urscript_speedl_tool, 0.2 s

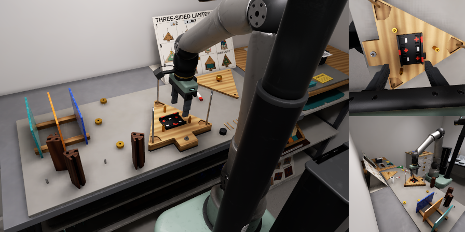R 51 546 723, -3 100 -1, -46 -1 89, 70. Base. Camera 660, 4 63 77, 100 -6 0

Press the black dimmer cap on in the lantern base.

speedl(in_tool([-0.120, -0.079, -0.166, 0.01, 0.07, 0.07]), a=5)
rq_move(162)
set_base([0.000, 0.000, 0.00])
